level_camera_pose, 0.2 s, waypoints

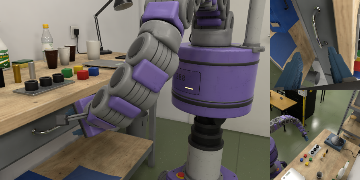R -172 276 605, -60 47 65, -38 -88 28, 47. Camera 1127, 0 28 96, 100 0 0
R457569401440547565462412528047

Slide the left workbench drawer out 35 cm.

R453573408433542561462410521047
